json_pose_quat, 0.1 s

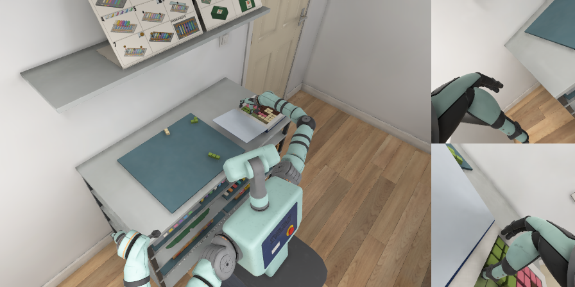R 602 -588 40, 18 -2 -98, 98 1 18, 67, tips 12 -1 104, 17 79 106, 3 79 105. L 338 418 197, 0 0 -100, -100 -10 0, 81, tips 13 10 103, 18 -89 104, 3 -90 105. Base. Camera -112 500 1134, 44 -51 -74, -73 -68 3
{"right": {"position": [0.602, -0.588, 0.040], "rotation": [0.072, 0.702, 0.706, 0.058], "gripper": 0.067, "thumb": [0.012, -0.001, 0.104], "index": [0.017, 0.079, 0.106], "middle": [0.003, 0.079, 0.105]}, "left": {"position": [0.338, 0.418, 0.197], "rotation": [0.000, -0.741, 0.672, 0.000], "gripper": 0.081, "thumb": [0.013, 0.010, 0.103], "index": [0.018, -0.089, 0.104], "middle": [0.003, -0.090, 0.105]}, "base": [0.000, 0.000, 0.000]}

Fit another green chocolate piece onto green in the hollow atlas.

{"right": {"position": [0.600, -0.589, 0.042], "rotation": [0.073, 0.702, 0.706, 0.059], "thumb": [0.012, 0.000, 0.104], "index": [0.017, 0.079, 0.105]}}
